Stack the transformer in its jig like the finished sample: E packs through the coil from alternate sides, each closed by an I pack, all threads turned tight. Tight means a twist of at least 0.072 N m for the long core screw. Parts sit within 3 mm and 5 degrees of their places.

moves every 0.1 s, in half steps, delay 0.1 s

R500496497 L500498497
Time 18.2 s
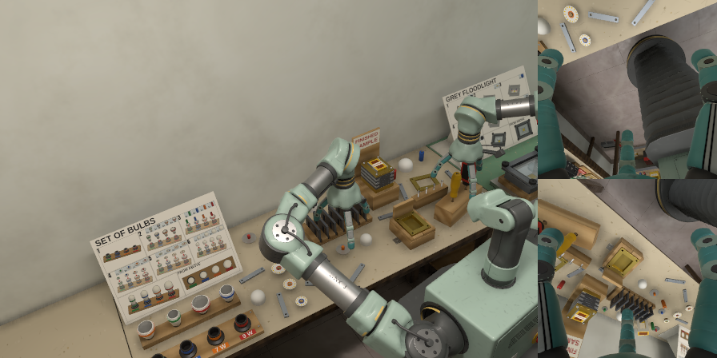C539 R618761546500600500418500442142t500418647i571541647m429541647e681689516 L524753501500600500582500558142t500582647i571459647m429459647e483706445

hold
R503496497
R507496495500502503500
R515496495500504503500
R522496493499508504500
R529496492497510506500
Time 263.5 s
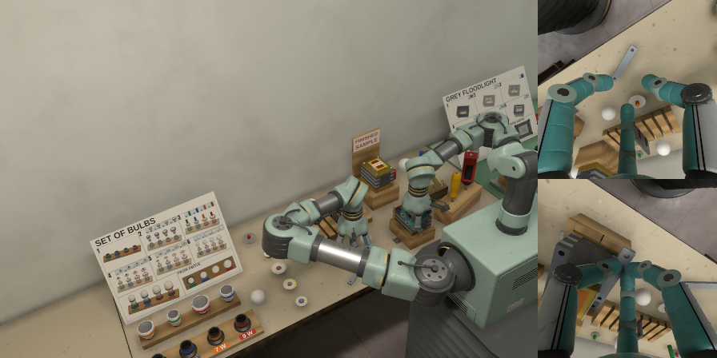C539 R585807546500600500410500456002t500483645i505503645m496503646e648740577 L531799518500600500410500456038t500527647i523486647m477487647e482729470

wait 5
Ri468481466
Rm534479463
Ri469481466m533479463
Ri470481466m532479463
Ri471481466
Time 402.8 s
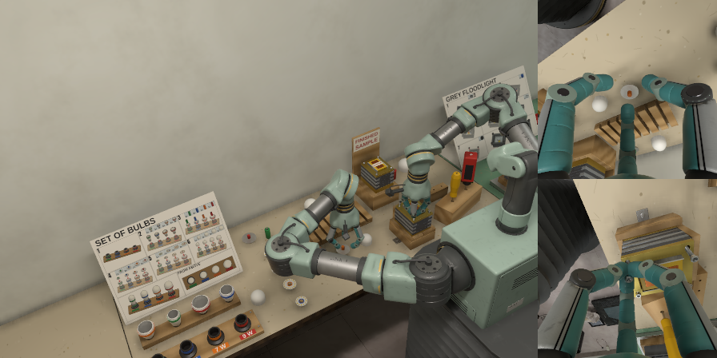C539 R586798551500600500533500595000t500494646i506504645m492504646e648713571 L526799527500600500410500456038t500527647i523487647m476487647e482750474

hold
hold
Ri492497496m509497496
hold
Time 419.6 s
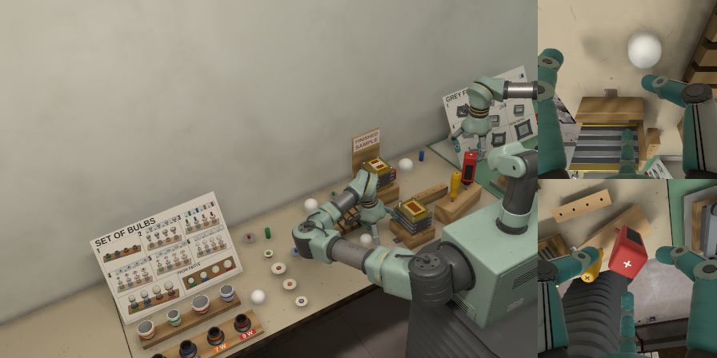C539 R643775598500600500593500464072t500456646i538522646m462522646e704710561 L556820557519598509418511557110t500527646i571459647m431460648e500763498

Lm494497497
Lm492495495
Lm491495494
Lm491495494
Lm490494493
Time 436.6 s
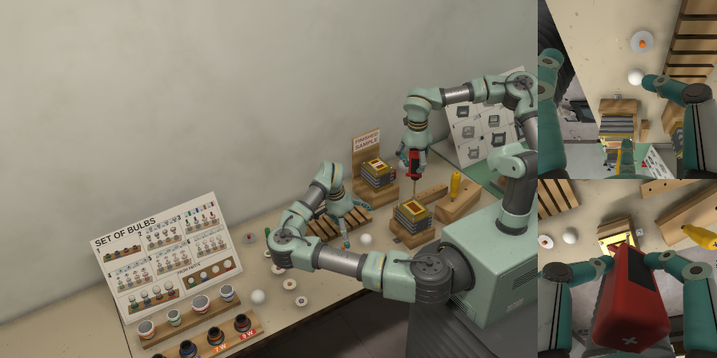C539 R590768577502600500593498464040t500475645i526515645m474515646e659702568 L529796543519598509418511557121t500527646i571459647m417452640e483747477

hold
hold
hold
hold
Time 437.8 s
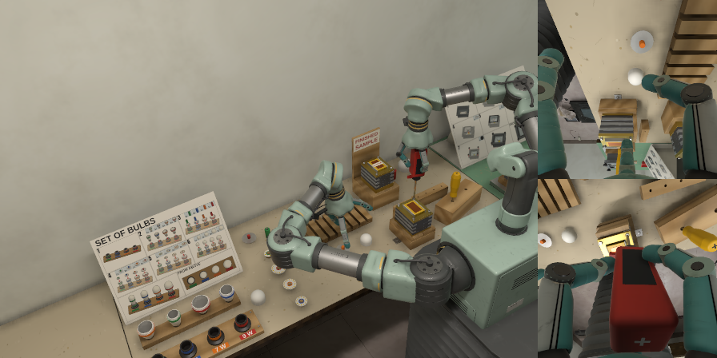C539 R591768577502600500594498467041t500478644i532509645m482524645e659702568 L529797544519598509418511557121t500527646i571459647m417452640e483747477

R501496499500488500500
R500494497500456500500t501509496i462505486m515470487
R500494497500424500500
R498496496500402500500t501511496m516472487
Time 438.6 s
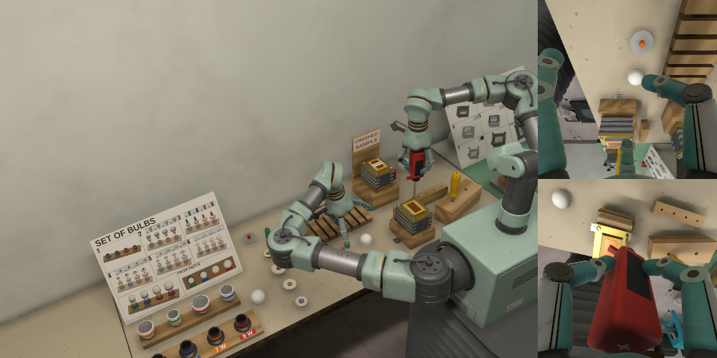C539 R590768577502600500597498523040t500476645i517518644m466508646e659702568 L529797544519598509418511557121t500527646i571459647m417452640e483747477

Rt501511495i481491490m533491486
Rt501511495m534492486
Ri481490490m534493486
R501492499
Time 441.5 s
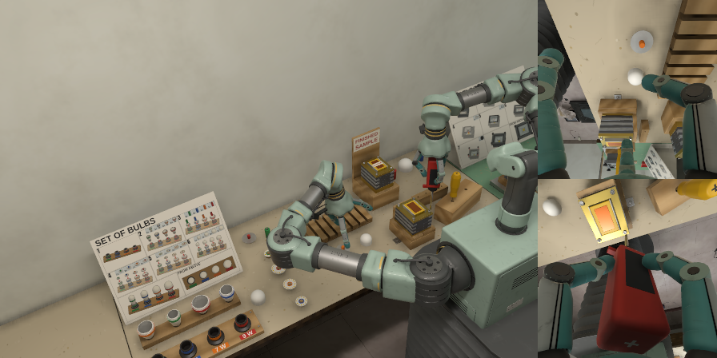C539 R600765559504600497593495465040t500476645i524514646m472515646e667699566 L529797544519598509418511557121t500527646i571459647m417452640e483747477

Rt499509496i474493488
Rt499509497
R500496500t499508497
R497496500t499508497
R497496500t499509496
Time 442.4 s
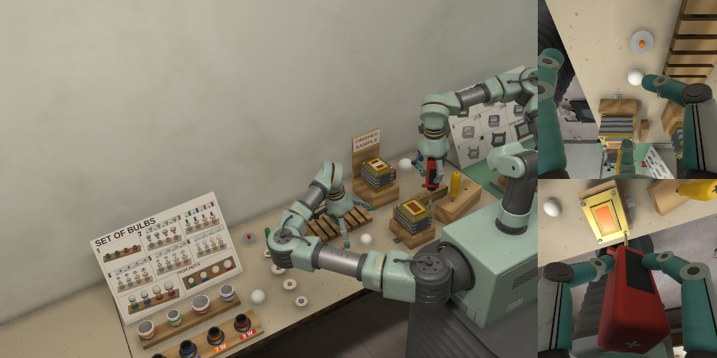C539 R599765560504600497593495465040t500476645i524514646m472515646e667699567 L529797544519598509418511557121t500527646i571459647m417452640e483747477

Rt499508497i474494488
Rt499508497
Rt499508497m532491485
R504496496t499508497
Rt499508497
Rt499508497
Rt499507497
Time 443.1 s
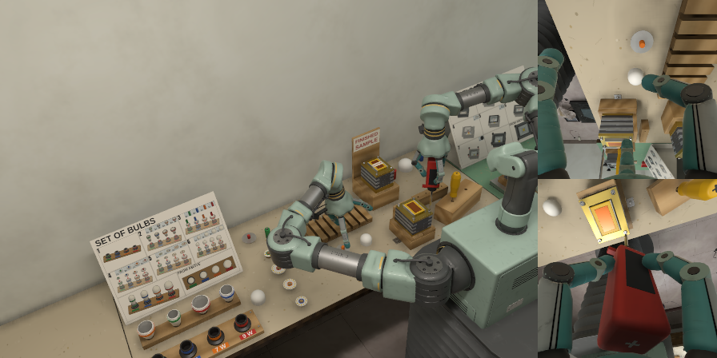C539 R600765560504600497593495465040t500476645i524514646m472516646e667699567 L529797544519598509418511557121t500527646i571459647m417452640e483747477

Rt499507497
Rt499507498
Rt499507498
Rt499507498
R500498497t499507497
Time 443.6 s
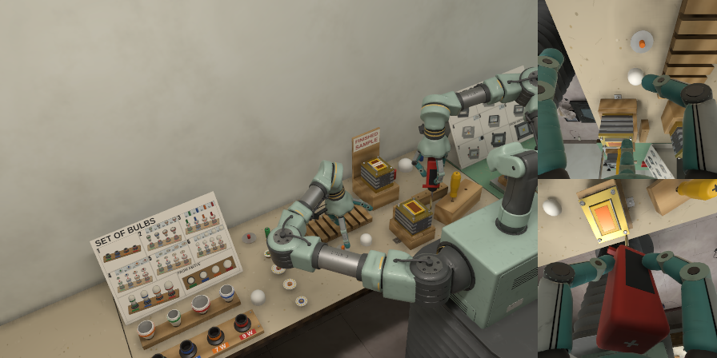C539 R600765560504600497593495465040t500476645i524514646m472516646e667699566 L529797544519598509418511557121t500527646i571459647m417452640e483747477

R500504497t499507497i474495489
R500508497t499507497
R501512496t499507497
R503512497t499507497i474495488
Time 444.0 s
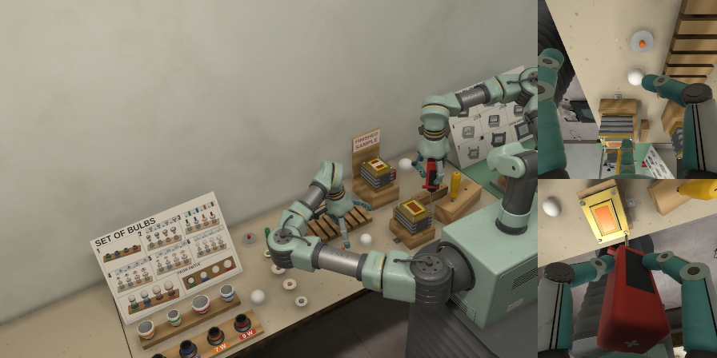C539 R599766559504600497593495465040t500476645i524514646m472516646e667700567 L529797544519598509418511557121t500527646i571459647m417452640e483747477

R503512497500502500500t499507497
R503514497t499506497
R504510498t499506498m531490485
R503508500t499506498
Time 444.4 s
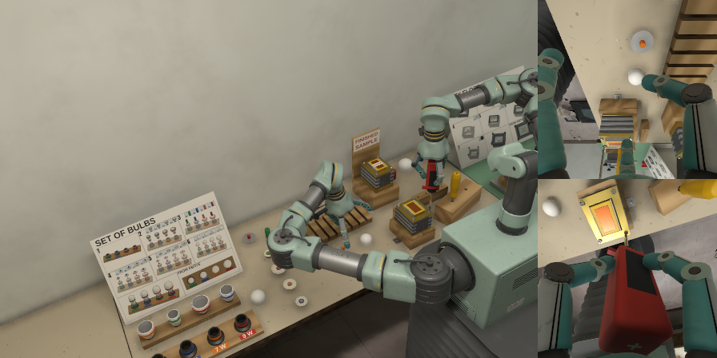C539 R599767559504600497593495464040t500477644i525514645m473516646e667700567 L529796543519598509418510557121t500527646i571459647m417452640e483747477

R503506500t499506498
Rt499506498
Rt499506498i474495489
R503508497500502500500t499506498
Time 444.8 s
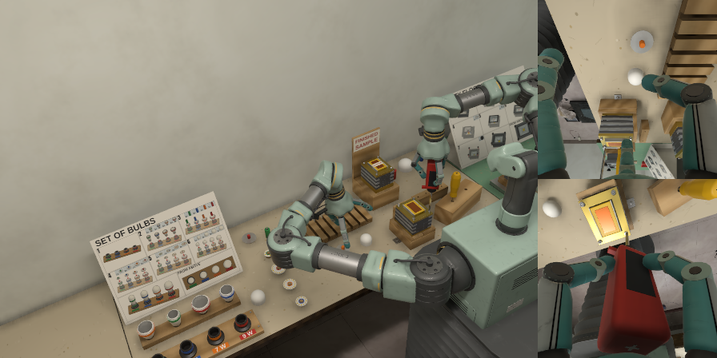C539 R599767559504600497593495464040t500476645i525514645m473516646e667700567 L529797544519598509418511557121t500527646i571459647m417452640e483747477

Rt499506498
R504506498t499506498
Rt499506498
Rt499506498
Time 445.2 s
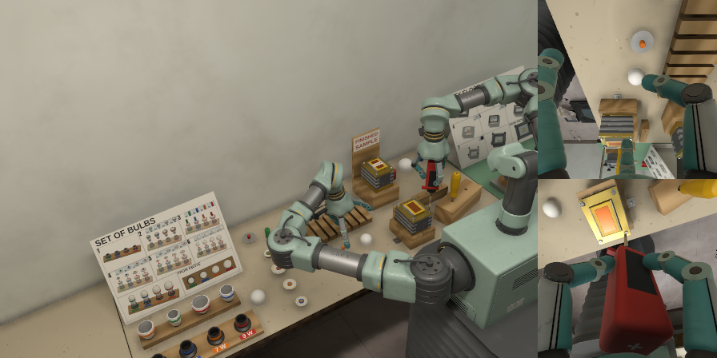C539 R599767559504600497593495463040t500476644i525514645m473516646e667700567 L529797543519598509418511557121t500527646i571459647m417452640e483747477

R504506498t499506498
Rt499506498
Rt499506498
Rt499506498
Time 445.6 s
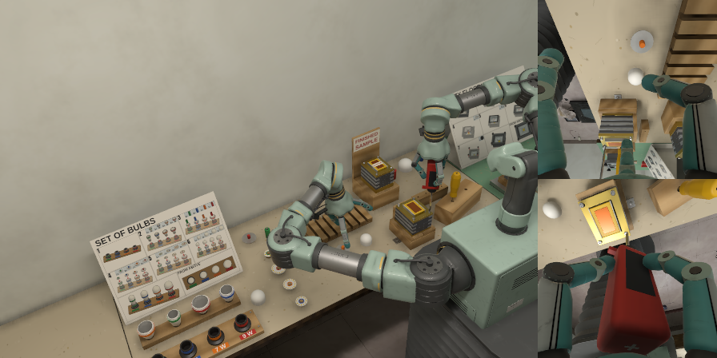C539 R599767559504600498593495463040t500476645i525514645m473516646e667700567 L529796544519598509418511557121t500527646i571459647m417452640e483747477

Rt499506498
Rt499506498
Rt499506498
Rt499506498
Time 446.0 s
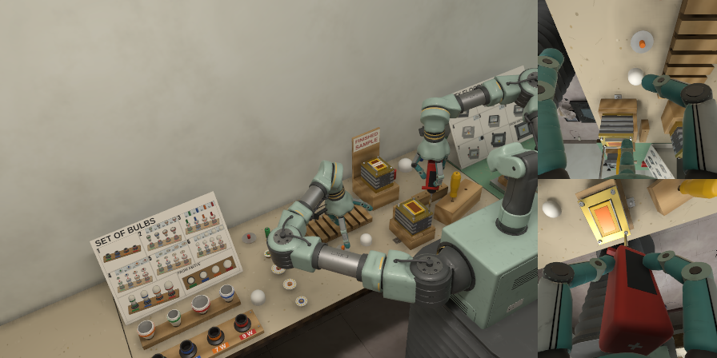C539 R599767559504600497593495463040t500476645i525514645m473516646e667700567 L529797544519598509418511557121t500527646i571459647m417452640e483747477

Rt499506498
Rt499506498
Rt499506498
Rt499506498i474495490
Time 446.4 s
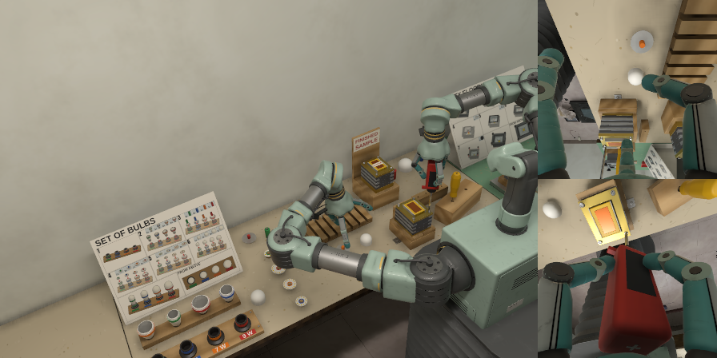C539 R599767559504600498593495463040t500476645i525514645m473516646e667700567 L529797544519598509418511557121t500527646i571459647m417452640e483747477

Rt499506498
Rt499506498
Rt499506498
R501502499t499506498
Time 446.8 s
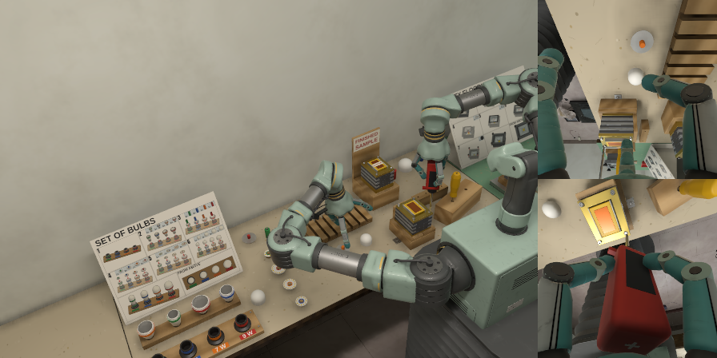C539 R599767559504600498593495463040t500476645i525514645m473516646e667700567 L529796544519598509418511557121t500527646i571459647m417452640e483747477

R503498500t499506498
R503492500t499506498
R504486498t499506498
R503484497t499506498i473495489
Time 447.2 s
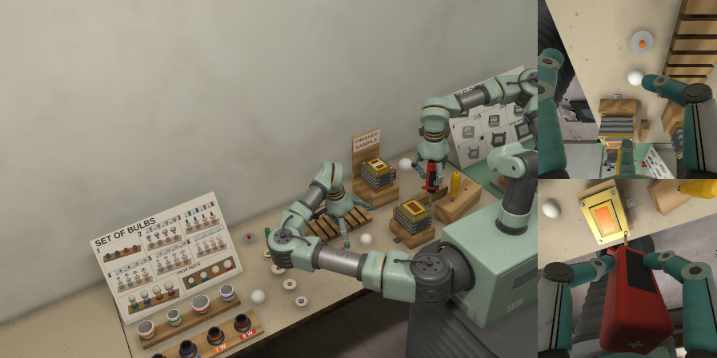C539 R599767559504600497593495463040t500476645i525514646m473516646e667700567 L529797544519598509418511557121t500527646i571459647m417452640e483747477

R503484497t499507498
Rt499507498
Rt499506498
Rt499506497
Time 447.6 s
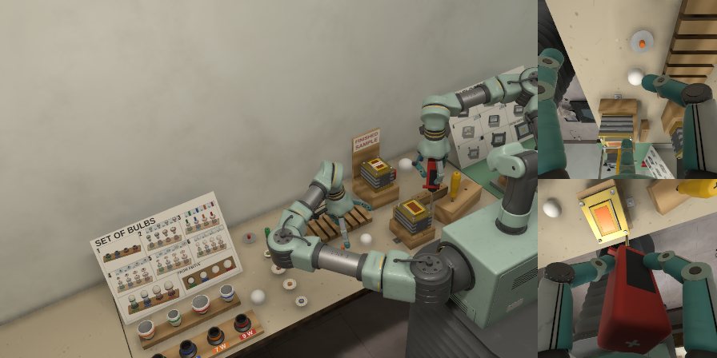C539 R600766559504600497593495463040t500476645i525515646m473516646e667700567 L529796544519598509418511557121t500527646i571459647m417452640e483747477

Rt499507497
Rt499507497
R501494499t499506498
R500494500t499506498
R499492501t499506498
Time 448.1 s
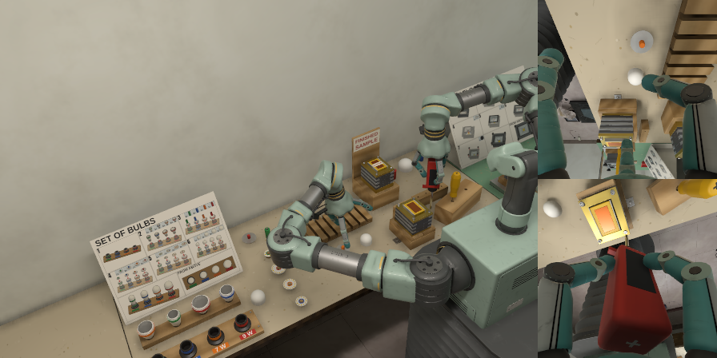C539 R600765559504600497593495463040t500476645i525515646m473516646e667699567 L529797544519598509418511557121t500527646i571459647m417452640e483747477

Rt499507497
Rt499507497
Rt499507497
R501496499t499506497
Rt499506498
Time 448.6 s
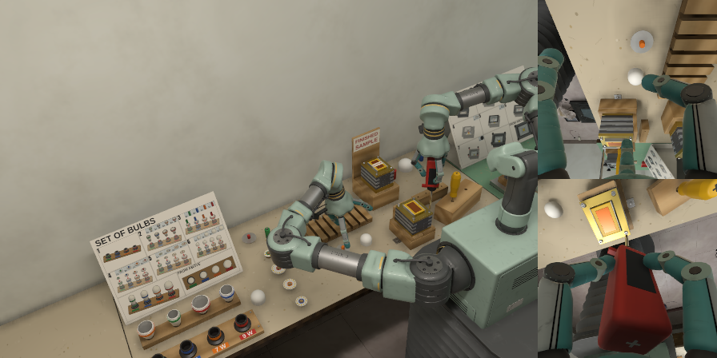C539 R599765560504600497593495463040t500476645i525515646m473516646e667699567 L529797544519598509418511557121t500527646i571459647m417452640e483747477

Rt499506498m531490485
Rt499506498
R503496497t499507497
Rt499507497
R506496497t499507497
Rt499506498
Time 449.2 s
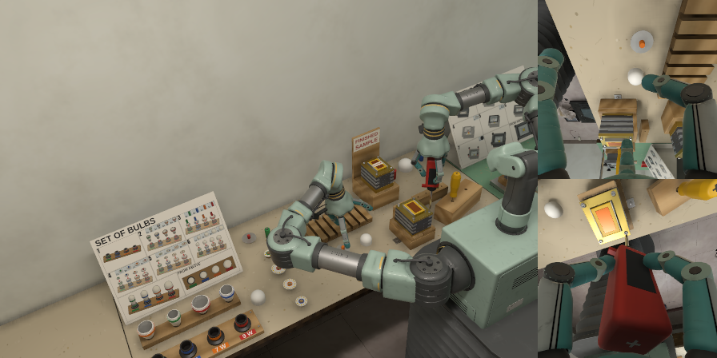C539 R599765560504600497593495463040t500476645i525515646m473516646e667699567 L529797544519598509418511557121t500527646i571459647m417452640e483747477

Rt499506498
Rt499506498
Rt499507497
Rt499507497
R500498497t499507497
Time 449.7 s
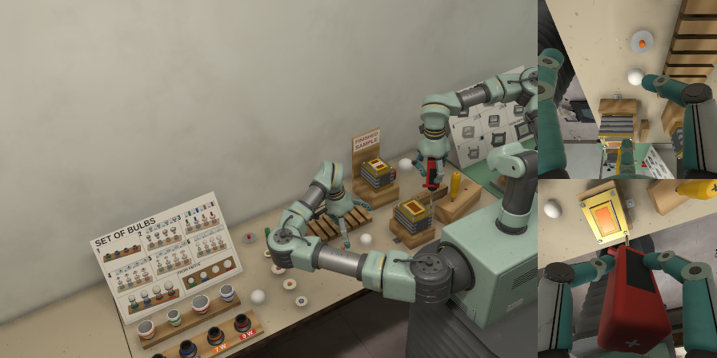C539 R600765560504600497593495463040t500476645i525515646m473516646e667699567 L529797544519598509418511557121t500527646i571459647m417452640e483747477

R500502497t499506498
R499506499t499506498
R500510497t499506497
R501512499500502500500t499507497
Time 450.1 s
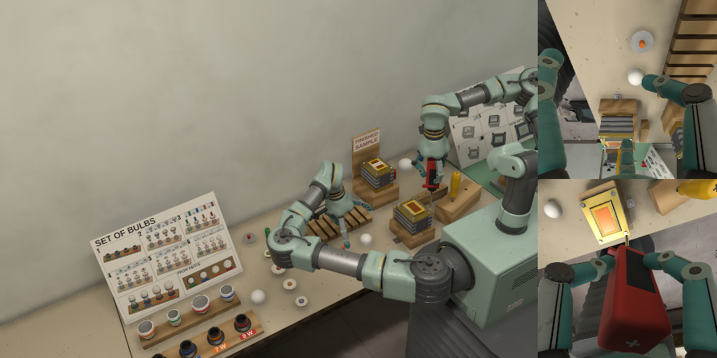C539 R599766560504600497593495463040t500476645i525515646m473516646e667700567 L529797544519598509418511557121t500527646i571459647m417452640e483747477

R503512497t499507497
R503512497t499506498
R503512497t499506498
R503512497t499506498
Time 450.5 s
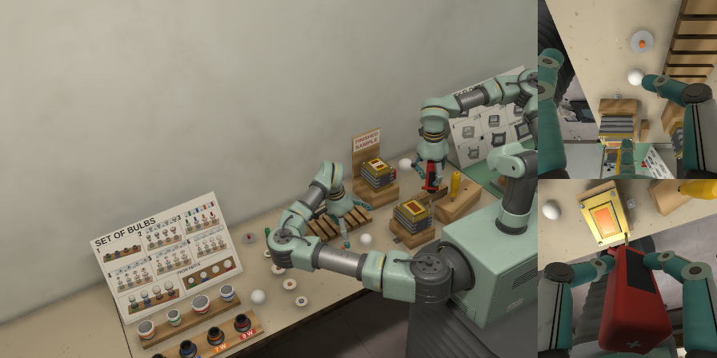C539 R599768560504600497592495462040t500476645i525515645m473516646e667701567 L529797544519598509418511557121t500527646i571459647m417452640e483747477

Rt499506498
R503510500t499506498
R503508500t499506498
R503506500t499506498
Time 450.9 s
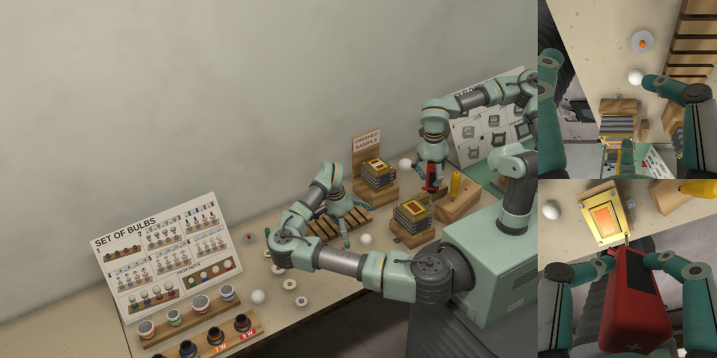C539 R599768560504600498592495462040t500477645i525514645m473516646e666701568 L529796543519598509418510557121t500527646i571459647m417452640e483747477

Rt499506498
R503506500499502501500t499506498
Rt499506498
Rt499506498
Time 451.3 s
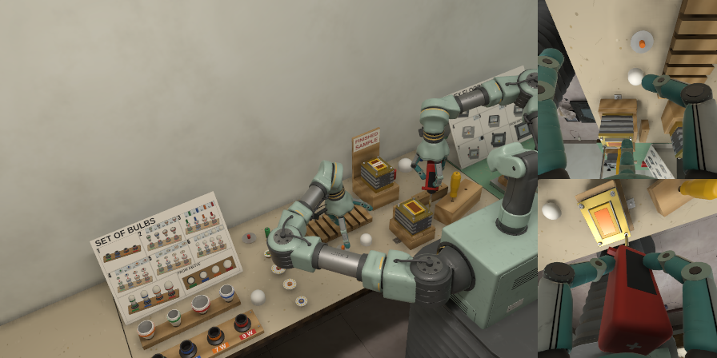C539 R599768560504600497592495462040t500477645i525514645m473516646e667701568 L529797544519598509418511557121t500527646i571459647m417452640e483747477

R503506497t499506498
Rt499506498
Rt499506498
Rt499506498
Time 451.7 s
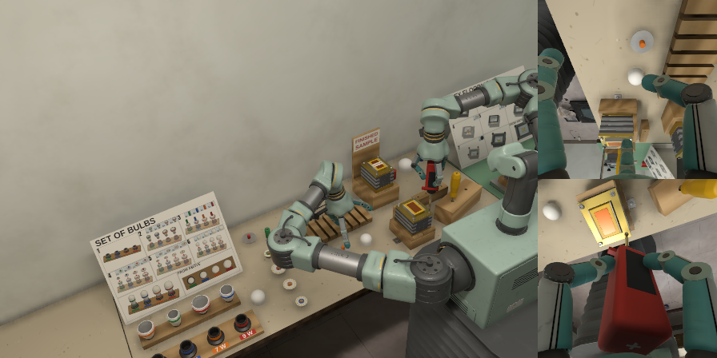C539 R599768560504600497592496461040t500477645i525514645m473516646e667702568 L529797544519598509418511557121t500527646i571459647m417452640e483747477

Rt499506498
Rt499506498
Rt499506498
Rt499506498
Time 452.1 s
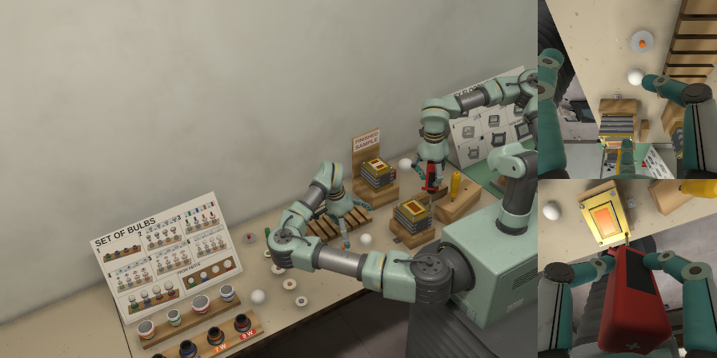C539 R599768560504600497592496461040t500476645i525514645m474517646e667702568 L529796544519598509418511557121t500527646i571459647m417452640e483747477

Rt499506498
Rt499506497
Rt499506497
Rt499506497i472498489m529486484
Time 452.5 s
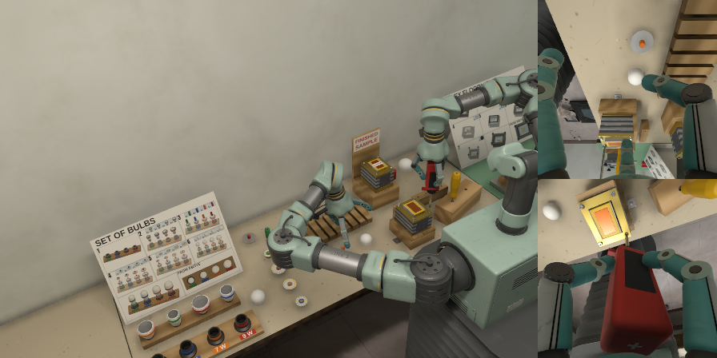C539 R599768560504600497592496462040t500477644i527512645m476519645e667702568 L529796544519598509418511557121t500527646i571459647m417452640e483747477

Rt499506498m529483484
Rt499506498i469502489m527479483
Rt499507498i468505490m524476484
R501502501499504499500t499507498m521474485
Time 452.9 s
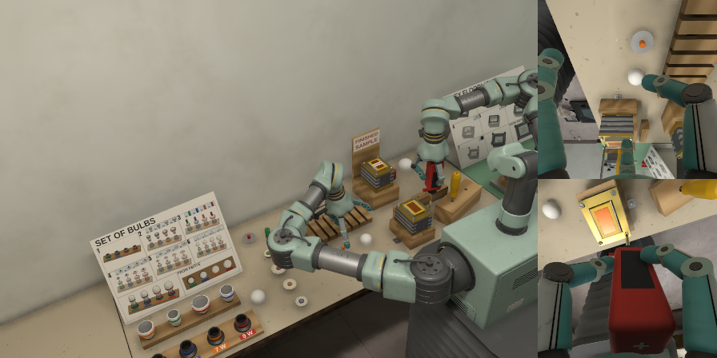C539 R599769559504600498593496463041t500477644i531507645m482525644e667702568 L529796543519598509418510557121t500527646i571459647m417452640e483747477

Rt499508498i467507490m520473486
R501504501
R503506500t499508497i467508490m519472485
Rt500509497m519471485
